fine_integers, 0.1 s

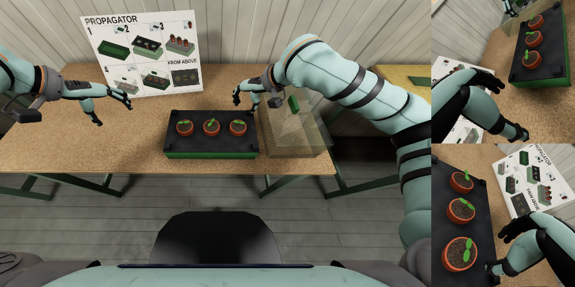R 493 -91 154, -1 1 -100, 66 75 0, 42, tips 13 12 104, 18 66 105, 3 67 105. L 429 279 192, 0 0 -100, -70 71 0, 72, tips 13 3 104, 18 -82 105, 4 -82 105. Base. Head 0 50. Camera 164 1 496, 49 0 -87, 0 -100 0
49334,-9077,15417,-11116,-29302,-88,4160,1295,1234,10423,1781,6585,10531,311,6723,10509,42884,27935,19202,11876,-29074,26,7248,1265,319,10439,1790,-8174,10506,351,-8202,10509,0,0,0,0,8683

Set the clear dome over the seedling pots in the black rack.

50345,-13041,15975,-8679,-30219,13,3785,1297,1462,10412,1781,6377,10531,311,6623,10509,42888,27934,19188,11876,-29071,20,7282,1273,309,10442,1784,-8225,10501,330,-8215,10506,-3,-1,-1,-4,8686
